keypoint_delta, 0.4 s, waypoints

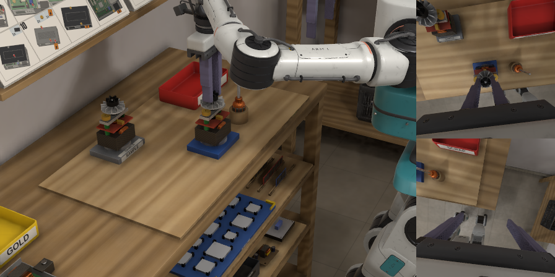R 282 750 1737, 0 100 0, 46 0 89, 128. L -12 800 1454, 1 100 0, 49 0 87, 29. Base. Camera 955, -1 54 84, 100 3 0

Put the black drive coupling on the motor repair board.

R501500499500500501500500501 L501478500494499492504499509 B500500500
